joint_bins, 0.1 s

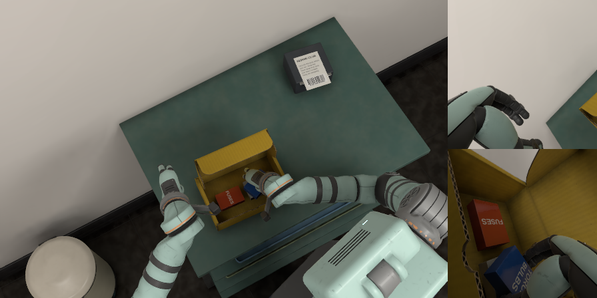R joints 19 22 -40 109 26 -100 71, 429 -126 818, 1 -17 -98, 100 9 0, 43, tips 13 10 104, 17 66 105, 3 66 105. L joints 54 40 -35 120 63 -97 77, 513 77 1097, 27 -15 -95, -90 31 -31, 32, tips 13 -17 104, 17 -62 106, 4 -62 105. Torso joints 303. Base. Camera 55 253 2469, 29 -22 -93, -70 -72 -5

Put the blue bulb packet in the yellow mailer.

128 128 128 129 128 127 128 142 128 127 128 128 129 128 128 129 128 128 127 127 128 127 128 129 194 128 133 128 128 123 128 128 124 128 128 128 128 128
